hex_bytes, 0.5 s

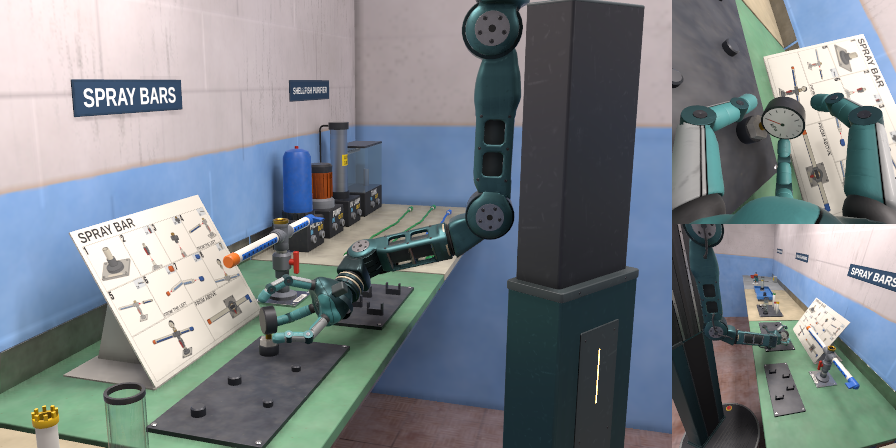R -127 430 1231, -92 19 -35, -40 -49 77, 71, tips 0 -44 152, 38 22 152, -38 22 153. Base. Camera 504, 0 20 98, 100 1 0

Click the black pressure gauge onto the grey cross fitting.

8008008008008008009EC8008607FD7AF7CB8078567CB807800800800
